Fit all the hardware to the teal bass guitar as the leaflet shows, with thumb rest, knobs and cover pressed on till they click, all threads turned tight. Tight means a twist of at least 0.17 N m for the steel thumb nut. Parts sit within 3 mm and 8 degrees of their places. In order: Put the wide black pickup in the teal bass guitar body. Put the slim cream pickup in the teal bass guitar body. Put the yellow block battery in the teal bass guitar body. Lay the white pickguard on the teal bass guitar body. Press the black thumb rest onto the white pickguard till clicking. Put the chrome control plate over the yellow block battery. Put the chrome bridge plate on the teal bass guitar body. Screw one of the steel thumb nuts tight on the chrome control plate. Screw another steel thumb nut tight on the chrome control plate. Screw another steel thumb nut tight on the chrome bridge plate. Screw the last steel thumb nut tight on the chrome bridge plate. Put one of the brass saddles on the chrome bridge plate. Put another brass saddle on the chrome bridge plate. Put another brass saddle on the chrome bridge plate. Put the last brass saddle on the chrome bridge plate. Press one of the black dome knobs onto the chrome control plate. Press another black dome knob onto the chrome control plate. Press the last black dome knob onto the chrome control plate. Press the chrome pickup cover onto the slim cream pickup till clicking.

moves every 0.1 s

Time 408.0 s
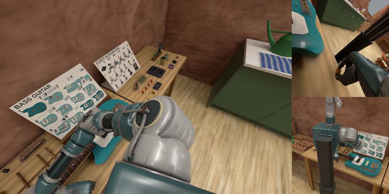C553 R432675245501600500599499511005t515532624i517560625m506544565r491541558l479540552e452605300 E426553

R488478546500526500500
R489483546500527500500m500501498r500501499l500501499e518487543
R492488546500527500500e521487540
R494490545500527500500
R497492545500527499500r499502499
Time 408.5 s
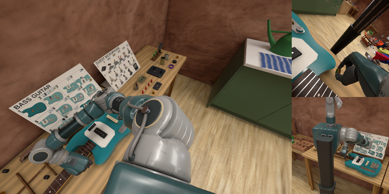C553 R427667268501600500594499467005t515532624i517560625m506545562r490541556l478541551e463599322 E426553

R499494545500526499500
R501496545500526500500
R504497544500527500500
R506498543501527500500
R508499543501526500500
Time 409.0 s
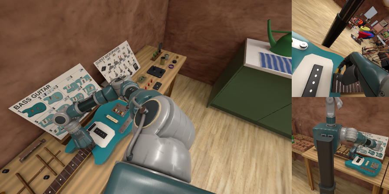C553 R427664294502600500563499422005t515532624i517560625m506545562r490543556l478541551e480595337 E426553

R510500543500526501500e535486522
R513500543500527501500
R516500542501527500500
R518500541501526500500
R520500541500526500500
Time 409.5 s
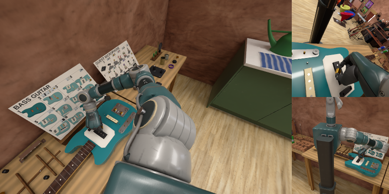C553 R434664317501600500518500402005t515532624i517560625m506545562r490543556l478541551e499587347 E426553

R523500541500527500500t503515495
R525500540500527500500
R527501540501526500500
R529502539501526500500
R529502536501524500500
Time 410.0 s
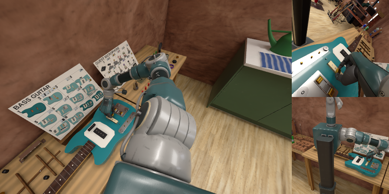C553 R447665339501600499469500405005t516533624i517560625m506545562r490543556l478541551e518575351 E426553

R524503527500518500500
R516504517500512501500
R508503507501506500500
R503501501501502500500
hold
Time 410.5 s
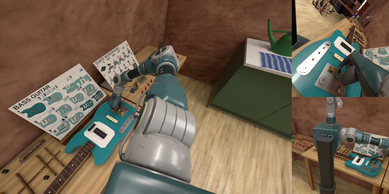C553 R454666348501600500451500413005t516533624i517560625m506545562r490543556l478541551e524570352 E426553

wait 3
R501499498
R501499497
hold
hold
R501499499
hold
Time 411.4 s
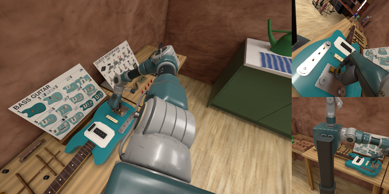C553 R454667347501600500451500413005t516533624i517560625m506545562r490543556l478541551e524569352 E426553

R501501499499500500500
R500505498499501500500
R500508497499502500500e495505500
R500510497
R500508499
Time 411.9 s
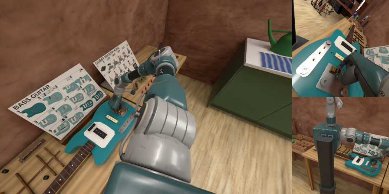C553 R454670347501600498449499414005t516533624i517560625m506545562r490543556l478541551e523571352 E426553

R501506499
R501503499
hold
hold
Rt501507498i500492498
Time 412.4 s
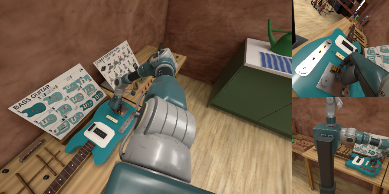C553 R454671347501600498449499414005t516533624i517560625m506545562r490543556l478541551e522572352 E426553

Rt500499500i500499500
Ri500501500
Rt500498500i500501500
Rt500498500i500502500
Rt500498500i500502500
Ri500502500
Ri500502500
hold
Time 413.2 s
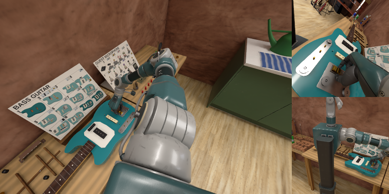C553 R454671347501600498449499414011t516529624i516565626m506545562r490543556l478541551e522572352 E426553

hold
R500494498t500499500i500501500m500499504r500498504l500500502
R499486498t500498500i499501500m500499506r500499503l500499503
R488479496500503500500t500497501i499502500m500500507r500498507l501498506
R471476492500509500500m500500504
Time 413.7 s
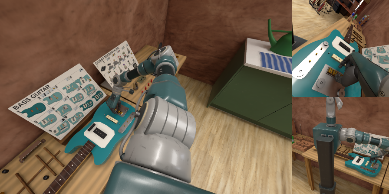C553 R450665346501600498446499416014t515527624i516567626m507544569r490541561l478540556e523570352 E426553

R456478487500514500500r500500504l500500503
R447483483500516500500m500500502r500500502l500500502
R443487480500518501500m500500502r500500502
R444489476500519501500m500500502
R446491471501520500500m500500502l501500501
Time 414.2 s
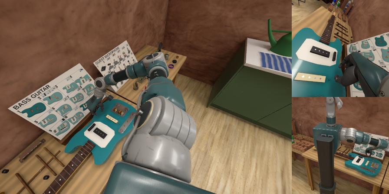C553 R425659338501600498425499434015t515526625i516568626m507544571r490541565l478539559e514576352 E426553

R447494467501521500500m500500502r500500501
R449495462500522500500m500500502
R453497458500522500500
R457498454500522500500
R461499451500523500500
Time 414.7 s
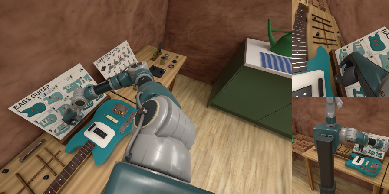C553 R398657319501600499405501468015t515526625i516568626m507543574r490541566l479539559e496585347 E426553

R466500448500523500500
R470500446501522500500e464528473
R475500443501522500500e464528468
R478500441501522500500e464528462
R483500440500521500500e465527457
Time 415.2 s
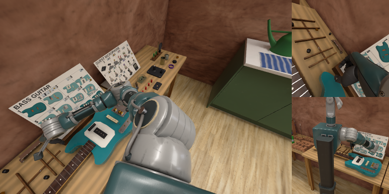C553 R382657287501600499401501513015t515526625i516568626m507544574r490541566l479539559e477600332 E426553

R486500439500520500500e466524454
R490500440501519500500e468521452
R494499443501517500500e471517451
R497499452501514500500e478511458
R499500466500510500500
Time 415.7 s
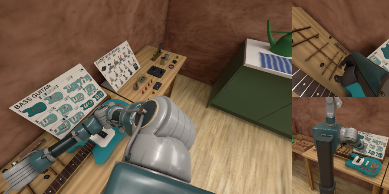C553 R377657259501600499409501542015t515526625i516568626m507544574r490541566l479539559e461610308 E426553

R500500480500506500500
R501500492
hold
hold
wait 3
R500500499
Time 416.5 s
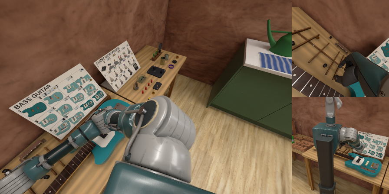C553 R377657256501600499411501545015t515526625i516568626m507544574r490541566l479539559e459611303 E426553

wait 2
R500499499
hold
B500500499
B502504497
B507512494
B513523490
